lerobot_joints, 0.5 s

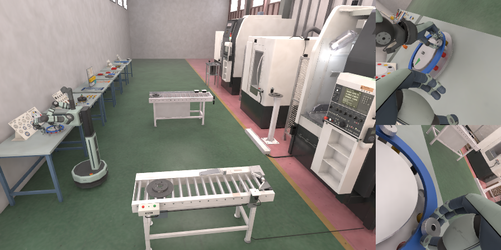R joints 117 -12 48 91 70 -56 135, 361 -62 909, 0 -1 -100, -77 -63 0, 23, tips 13 22 104, 20 57 106, 5 56 105, -9 36 47. L joints 131 52 39 112 30 -35 -111, 426 187 970, 0 0 -100, -1 100 0, 35, tips 12 -16 104, 20 -63 105, 5 -63 105, -8 -34 55. Torso joints 738. Base. Camera -1189 3054 2307, -12 -91 -41, -99 12 1
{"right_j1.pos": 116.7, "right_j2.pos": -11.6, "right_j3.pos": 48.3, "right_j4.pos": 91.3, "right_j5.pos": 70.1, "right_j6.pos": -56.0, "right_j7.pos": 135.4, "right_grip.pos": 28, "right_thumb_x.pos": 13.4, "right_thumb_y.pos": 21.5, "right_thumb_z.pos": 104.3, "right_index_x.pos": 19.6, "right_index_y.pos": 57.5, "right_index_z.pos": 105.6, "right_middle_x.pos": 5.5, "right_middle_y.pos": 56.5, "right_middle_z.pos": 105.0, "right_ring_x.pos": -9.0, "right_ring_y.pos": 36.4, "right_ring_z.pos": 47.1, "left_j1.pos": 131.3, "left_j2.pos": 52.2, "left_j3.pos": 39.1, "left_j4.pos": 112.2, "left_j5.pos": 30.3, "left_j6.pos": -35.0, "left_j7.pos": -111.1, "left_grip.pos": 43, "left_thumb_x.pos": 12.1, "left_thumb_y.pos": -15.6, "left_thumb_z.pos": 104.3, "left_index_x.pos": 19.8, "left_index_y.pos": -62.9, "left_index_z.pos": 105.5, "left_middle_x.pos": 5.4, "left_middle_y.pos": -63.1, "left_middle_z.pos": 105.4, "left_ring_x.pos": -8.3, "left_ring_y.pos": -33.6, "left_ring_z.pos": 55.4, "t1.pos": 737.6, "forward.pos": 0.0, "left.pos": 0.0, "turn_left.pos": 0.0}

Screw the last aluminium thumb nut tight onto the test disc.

{"right_j1.pos": 118.9, "right_j2.pos": -15.3, "right_j3.pos": 46.7, "right_j4.pos": 92.8, "right_j5.pos": 69.2, "right_j6.pos": -54.6, "right_j7.pos": 128.5, "right_grip.pos": 34, "right_thumb_x.pos": 13.0, "right_thumb_y.pos": 18.9, "right_thumb_z.pos": 104.6, "right_index_x.pos": 20.0, "right_index_y.pos": 59.6, "right_index_z.pos": 105.8, "right_middle_x.pos": 5.3, "right_middle_y.pos": 58.6, "right_middle_z.pos": 105.4, "right_ring_x.pos": -9.0, "right_ring_y.pos": 36.4, "right_ring_z.pos": 47.2, "left_j1.pos": 131.4, "left_j2.pos": 52.3, "left_j3.pos": 39.0, "left_j4.pos": 112.2, "left_j5.pos": 30.4, "left_j6.pos": -35.0, "left_j7.pos": -111.2, "left_grip.pos": 43, "left_thumb_x.pos": 12.2, "left_thumb_y.pos": -14.7, "left_thumb_z.pos": 104.3, "left_index_x.pos": 19.8, "left_index_y.pos": -62.9, "left_index_z.pos": 104.7, "left_middle_x.pos": 5.4, "left_middle_y.pos": -62.8, "left_middle_z.pos": 104.7, "left_ring_x.pos": -8.3, "left_ring_y.pos": -33.6, "left_ring_z.pos": 55.6, "t1.pos": 737.6, "forward.pos": -0.1, "left.pos": -0.2, "turn_left.pos": 0.0}
